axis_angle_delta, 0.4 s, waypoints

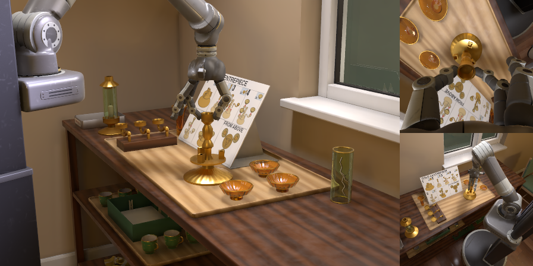R 491 -229 994, 0 0 -100, -51 86 0, 32, tips 0 -29 175, 30 96 176, 0 26 177, -30 96 176. Base. Camera -715 -1387 1374, 69 68 -26, 70 -71 -1

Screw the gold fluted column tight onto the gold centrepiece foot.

position: -0.1 0.1 0.1; gripper: 4.6; thumb: 0.0 -0.7 0.0; index: 0.0 1.2 -0.7; middle: 0.0 0.8 0.0; ring: 0.0 1.2 -0.7
base: 0.0 0.0 0.0
